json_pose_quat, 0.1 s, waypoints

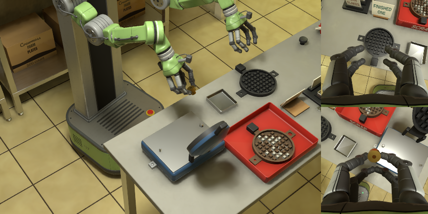R 595 -150 181, 52 14 -85, 32 -95 4, 22, tips 19 -19 146, 18 19 146, -18 6 142, -18 -5 142. L 597 243 146, 62 1 -78, 3 -100 1, 46, tips 18 31 146, 18 -32 146, -18 -31 146, -18 31 146. Base. Camera 1333 -1119 1390, -45 51 -73, 75 67 0
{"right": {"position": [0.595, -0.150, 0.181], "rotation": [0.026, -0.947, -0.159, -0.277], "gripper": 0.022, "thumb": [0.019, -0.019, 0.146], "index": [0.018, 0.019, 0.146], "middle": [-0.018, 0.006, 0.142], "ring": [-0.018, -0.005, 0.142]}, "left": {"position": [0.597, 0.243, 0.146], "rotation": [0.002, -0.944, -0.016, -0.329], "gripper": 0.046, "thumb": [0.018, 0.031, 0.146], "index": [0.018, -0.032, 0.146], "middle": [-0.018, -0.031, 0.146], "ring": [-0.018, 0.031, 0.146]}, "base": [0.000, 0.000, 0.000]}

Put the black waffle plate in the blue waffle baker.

{"right": {"position": [0.600, -0.152, 0.178], "rotation": [0.029, -0.948, -0.159, -0.275], "gripper": 0.007, "thumb": [0.019, -0.001, 0.139], "index": [0.020, -0.006, 0.135], "middle": [-0.018, -0.004, 0.137], "ring": [-0.018, 0.006, 0.137]}, "left": {"position": [0.602, 0.242, 0.143], "rotation": [0.005, -0.946, -0.015, -0.323], "gripper": 0.047, "thumb": [0.018, 0.031, 0.147]}, "base": [0.001, 0.000, -0.002]}
